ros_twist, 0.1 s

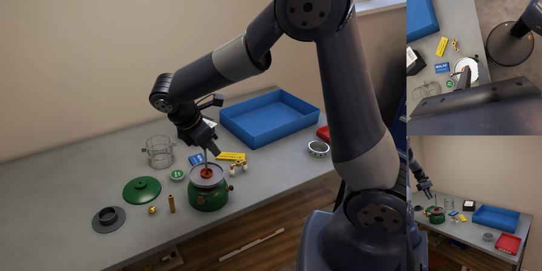R 423 -144 233, -33 -34 -88, -72 69 0, 18. Base. Camera 232 449 710, 28 -77 -57, -95 -31 -6

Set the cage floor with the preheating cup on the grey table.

twist: {linear: {x: -0.002, y: -0.002, z: -0.175}, angular: {x: 0.00, y: 0.00, z: 0.00}}
gripper: {position: 0.018}
cmd_vel: {linear: {x: 0.000, y: 0.000}, angular: {z: 0.00}}
